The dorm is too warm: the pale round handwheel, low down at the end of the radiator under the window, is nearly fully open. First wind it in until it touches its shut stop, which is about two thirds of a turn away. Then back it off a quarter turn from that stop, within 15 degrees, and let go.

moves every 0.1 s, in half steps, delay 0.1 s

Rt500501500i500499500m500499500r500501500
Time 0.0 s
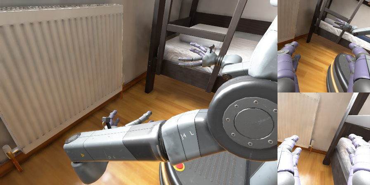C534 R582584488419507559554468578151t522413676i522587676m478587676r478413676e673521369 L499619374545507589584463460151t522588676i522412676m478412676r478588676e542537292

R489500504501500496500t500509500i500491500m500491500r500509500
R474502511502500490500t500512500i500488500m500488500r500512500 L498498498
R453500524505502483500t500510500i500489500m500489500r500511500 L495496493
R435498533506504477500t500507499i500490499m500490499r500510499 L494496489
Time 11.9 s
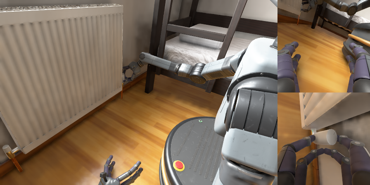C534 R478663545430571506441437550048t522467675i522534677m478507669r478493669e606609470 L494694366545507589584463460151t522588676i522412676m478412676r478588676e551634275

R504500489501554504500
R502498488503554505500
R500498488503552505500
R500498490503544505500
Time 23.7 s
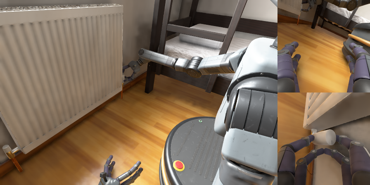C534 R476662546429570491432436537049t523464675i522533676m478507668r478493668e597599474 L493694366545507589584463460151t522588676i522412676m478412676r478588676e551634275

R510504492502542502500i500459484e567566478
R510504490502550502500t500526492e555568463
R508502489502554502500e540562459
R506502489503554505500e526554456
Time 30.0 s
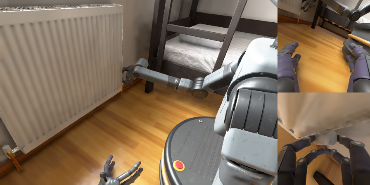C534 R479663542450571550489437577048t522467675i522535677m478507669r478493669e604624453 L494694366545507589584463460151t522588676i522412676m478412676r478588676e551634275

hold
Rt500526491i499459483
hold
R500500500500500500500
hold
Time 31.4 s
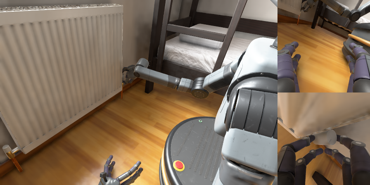C534 R480663542448570549486437576054t522465675i522538677m478511670r478488670e605624453 L494694366545507589584463460151t522588676i522412676m478412676r478588676e551634275

R500498510500466498500t500491500i500507499m500523505r500478505
R498498510502466502500t500494500i500505499m500522505r500479505
R499498506501474504500t500501500i500499500m500515503r500485503
R499498504500486502500t500505500i500496500
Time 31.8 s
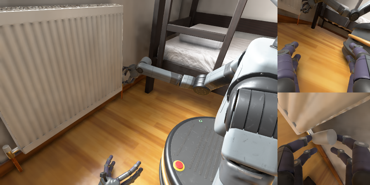C534 R479663544439570537469436570068t522456675i522544676m478534675r478467675e609621459 L494694366545507589584463460151t522588676i522412676m478412676r478588676e551634275

Rm500504501r500496501
R500498500500500500500
hold
Ri500499500
Rt500508500i500492500m500492500r500508500
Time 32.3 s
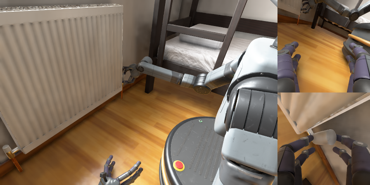C534 R479663544437569535467436569060t522461676i522540676m478539676r478461676e610620460 L494694366545507589584463460151t522588676i522412676m478412676r478588676e551634275

Rt500511500i500488500m500488500r500512500
Rt500499500i500488500m500488500r500512500
Ri500501500m500488500r500512500
R500502500500502500500t500503500i500497499m500499500r500501500
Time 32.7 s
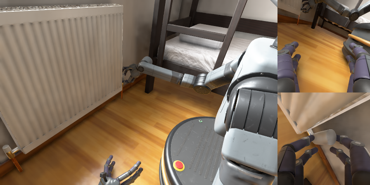C534 R479662543437570534467436569053t522463676i522536677m478529676r478471676e610620460 L494694366545507589584463460151t522588676i522412676m478412676r478588676e551634275

Rt500511498i500491497m500495498r500505498
R500500500500502500500t500515497i500481495m500489495r500511495
R500500500500504500500t500516496i500476493m500484494r500516494
R500498498502508500500m500489496r500511496
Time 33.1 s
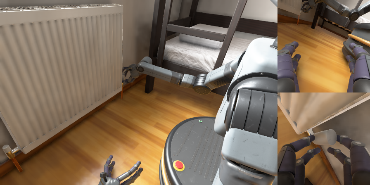C534 R479663543438570535468436570051t522465676i522535676m478518673r478483673e610621460 L494694366545507589584463460151t522588676i522412676m478412676r478588676e551634275

R500498498502514500500t500516496i500476493m500494498r500506498
R501498496502518502500
R501498496502516502500m500499500
R501498496502518502500
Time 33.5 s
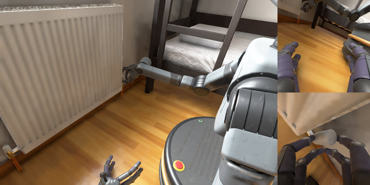C534 R479663543442570541475437573050t522466675i522535676m478509670r478491670e608622458 L494694366545507589584463460151t522588676i522412676m478412676r478588676e551634275

R501498496502520502500
R501500496504520503500
R499500496504520503500
R500498498504516503500
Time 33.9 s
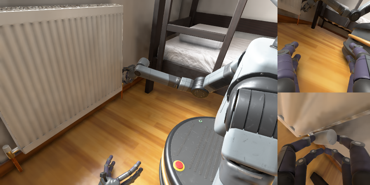C534 R480663542448571548483437576049t522467675i522535677m478509670r478491670e605623454 L494694366545507589584463460151t522588676i522412676m478412676r478588676e551634275

R500498500
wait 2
Rt500521495i500465488m500491496r500509496
Rt500525492i500460484m500486493r500514493
R502500502504498503500i500459483m500486493r500514493
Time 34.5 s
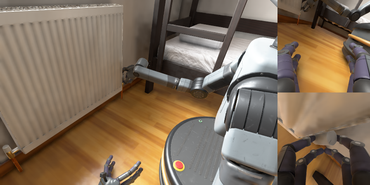C534 R479663542450571550487437577048t522467675i522535677m478508670r478492669e603624453 L494694366545507589584463460151t522588676i522412676m478412676r478588676e551634275

R503500505504494503500
R503498507504482503500i500460484
R502498511506466503500
R499500514506452503500
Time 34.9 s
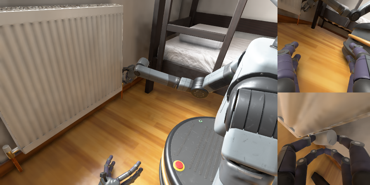C534 R479663542447571546482438576047t523468675i522534677m478507669r478493669e605623454 L494694366545507589584463460151t522588676i522412676m478412676r478588676e551634275

R499500516504444501500
R497500516504442501500
R495500515504444503500
R495500515504446503500
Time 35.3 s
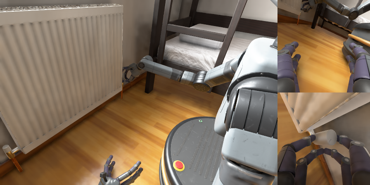C534 R478663544433571522455438564047t523468675i522534676m478507669r478493669e610616465 L494694366545507589584463460151t522588676i522412676m478412676r478588676e551634275

R493500515506446503500
R494498513506452503500
R494498511504462503500
R495498507504476503500
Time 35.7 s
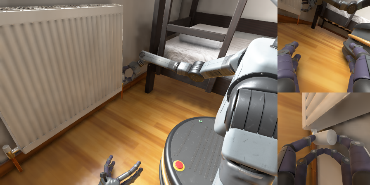C534 R477663545429570494435437542047t523468675i522534676m478507669r478493669e599603472 L494694366545507589584463460151t522588676i522412676m478412676r478588676e551634275

hold
hold
Rt499522493i501464486m500489494r500511494
Rt500510498i500483496m500495498r500505498
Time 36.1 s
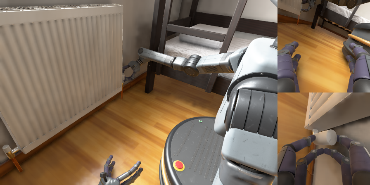C534 R476663546431571487430438535047t523468675i522534676m478507669r478493669e592596473 L494694366545507589584463460151t522588676i522412676m478412676r478588676e551634275

R500498502503502505500t500499500i500500501m500501500r500499500
R502500502503506507500t500498500i500502500m500502500r500498500
R504502501502518509500t500498500i500503500m500502500r500497500
R507504497502532509500t500498500i500503499m500503500r500497500
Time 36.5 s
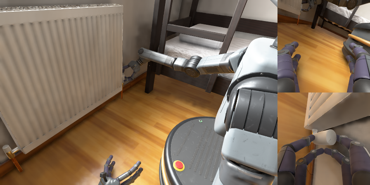C534 R476663546430570489431437536052t523465675i522536677m478509670r478491669e594598473 L493694366545507589584463460151t522588676i522412676m478412676r478588676e551634275

R508504491501544508500t499492500i500507499m500517503r500483503
R506502487501550506500t499491500m500524505r500476505
R505500485501550504500t499492501i500502499m500522505r500478505
R503500484500550500500t499500500i500497499m500514503r500486503
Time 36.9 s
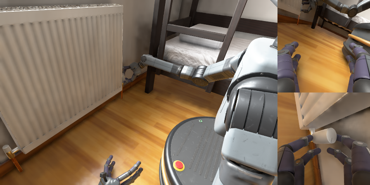C534 R478663546427567512448434554066t523457675i522542676m478524672r478477672e610612469 L493694366545507589584463460151t522588676i522412676m478412676r478588676e551634275

R501498486498546498500t500505501i500497500m500507502r500492502
R500498490499540496500t500506500m500504501
R501500494501528496500i500499500
R499500496500512498500
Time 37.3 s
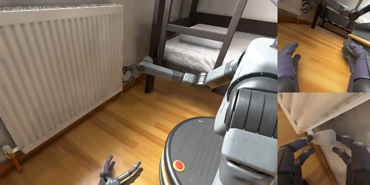C534 R479662544436569534468436569061t522459676i522540676m478538676r478462676e611620461 L494694366545507589584463460151t522588676i522412676m478412676r478588676e551634275

Rm500501500r500499500
hold
R500502498i500499500m500499500r500501500
Rt500509500i500491500m500490500r500510500
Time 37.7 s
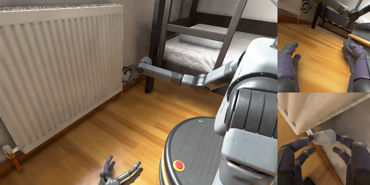C534 R479663543439570538471436571060t522460676i522539676m478539676r478461676e610621460 L494694366545507589584463460151t522588676i522412676m478412676r478588676e551634275

R500500500t500512500i500488500m500488500r500512500
Rt500499500i500501500m500488500r500512500
Rm500488500r500512500
Rt500508498i500489497m500494498r500506498
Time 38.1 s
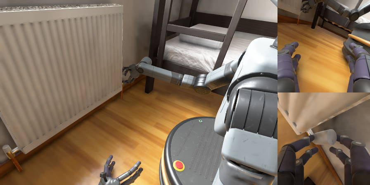C534 R479663543439570538471436571056t522463676i522538677m478526676r478474676e610621460 L494694366545507589584463460151t522588676i522412676m478412676r478588676e551634275

R500500500500498500500t500520495i500474493m500483493r500517493
R500500502500496500500t500528492i500462487m500474487r500526487
R500498502502496500500t500528491i500460486m500475488r500524488
R501498504502488500500t500529491i500459485m500485493r500515493
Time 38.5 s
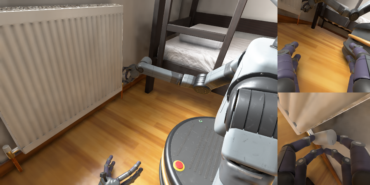C534 R479663543438570536469436571050t523466676i522535676m478507669r478493668e610620460 L494694366545507589584463460151t522588676i522412676m478412676r478588676e551634275

R499500508502476500500i500460485
R498500510502466500500
R498498512502458502500
R496498513504454503500
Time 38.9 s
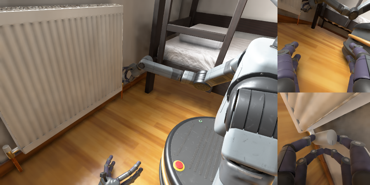C534 R478663544433571523456437564048t524467676i522534676m478507669r478493669e611617465 L494694366545507589584463460151t522588676i522412676m478412676r478588676e551634275

R496498513506452501500
R496496511504458501500
R496496509504468503500
R497496506504480503500
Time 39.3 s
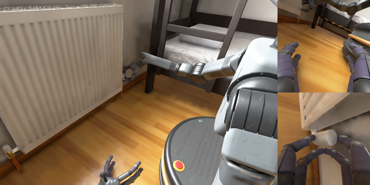C534 R477663545429571500438438547048t524467676i522534676m478507669r478493669e604607472 L494694366545507589584463460151t522588676i522412676m478412676r478588676e551634275

R499496504504490503500
hold
hold
Rt499520494i501472491m500490495r500509495
R502496502503502505500t500506499i500491499m500497499r500503499
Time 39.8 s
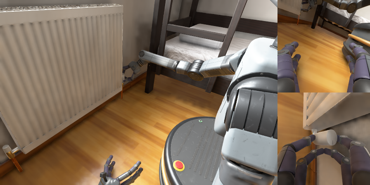C534 R477663545429571495435438543048t524467676i522534676m478507669r478493669e600603473 L494694366545507589584463460151t522588676i522412676m478412676r478588676e551634275

Rt500499500i500501500m500501500r500499500
R500496502504502503500t500498500i500502500m500502500r500498500
R502492500504506503500t500498500i500503499m500503500r500497500
R502488498502510502500t500497500i500504500m500505501r500495501
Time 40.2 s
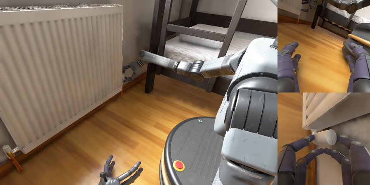C534 R477663546429570497436437543053t524463676i522536677m478509669r478491669e601604473 L493694366545507589584463460151t522588676i522412676m478412676r478588676e551634275

R503482496500518502500t499488500i500513500m500527505r500474505
R503474494500524502500t498481499i500516499m500533505r500467505
R505472493500530500500t499488499i500509499m500529504r500471504
R503468492500534500500t499499500i500501500m500516502r500484502
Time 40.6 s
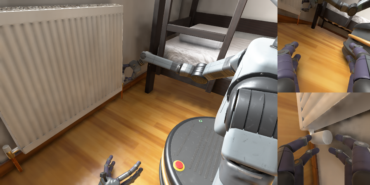C534 R478658545428570507442436551078t523451676i522548676m478531674r478469674e608609472 L493694366545507589584463460151t522588676i522412676m478412676r478588676e551634275

R502466490500534500500t500506500i500497500m500508501r500492501
R504466491500534500500e518518489
R506466489502536500500t500502500
R511462486502534500500
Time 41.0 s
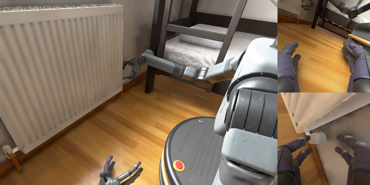C534 R479651544433570525457436564078t522451675i522549676m478547676r478453676e614613469 L494694366545507589584463460151t522588676i522412676m478412676r478588676e551634275

R525458472500530502500
R544456461500524502500
R558460452500514500500
R563464444
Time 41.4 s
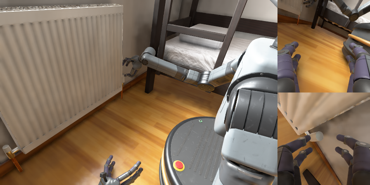C534 R485642539440569540473435572078t522451676i522549676m478548676r478452676e619619465 L494694366545507589584463460151t522588676i522412676m478412676r478588676e551634275

R562468438
R557470435
R547474442e550504491
R535482452e538500495
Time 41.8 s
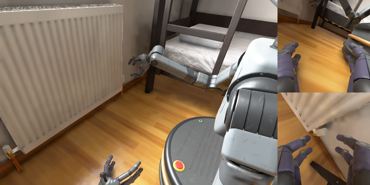C534 R499633526440569541475435572078t522451676i522549676m478548676r478452676e634622462 L493694366545507589584463460151t522588676i522412676m478412676r478588676e551634275

R522490467
R512496480
R506498491
hold
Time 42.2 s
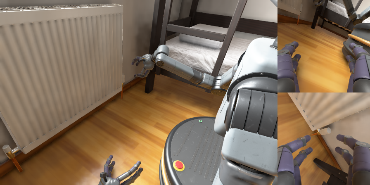C534 R504630518440569541475435572078t522451676i522549676m478548676r478452676e640623461 L494694366545507589584463460151t522588676i522412676m478412676r478588676e551634275

hold
hold
hold
hold
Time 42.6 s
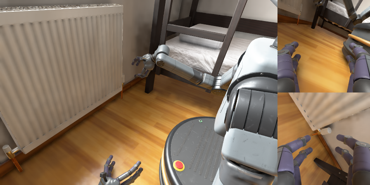C534 R504630517441569541475436572078t522451676i522549676m478548676r478452676e640623461 L494694366545507589584463460151t522588676i522412676m478412676r478588676e551634275

hold
hold
hold
hold
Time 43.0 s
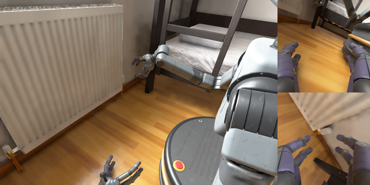C534 R504630517441569541474436572078t522451676i522549676m478548676r478452676e640623461 L494694366545507589584463460151t522588676i522412676m478412676r478588676e551634275

done
